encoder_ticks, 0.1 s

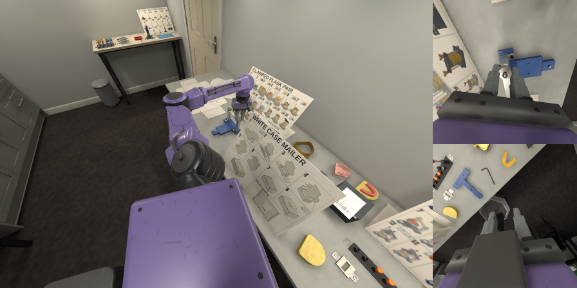R joints 155 81 51 110 -16 -143 102, 402 -402 352, 1 0 -100, -29 -96 0, 35. L joints 123 105 56 87 -64 -107 102, 352 651 115, 0 0 -100, -99 10 0, 25. Torso joints 815. Base. Head 76 52. Camera 70 73 674, 15 60 -79, 97 -25 0
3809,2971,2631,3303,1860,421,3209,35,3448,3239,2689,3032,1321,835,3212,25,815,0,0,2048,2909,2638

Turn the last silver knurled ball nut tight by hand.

3810,2973,2631,3305,1861,419,3211,35,3481,3247,2667,3035,1316,821,2814,0,815,0,0,2048,2909,2638
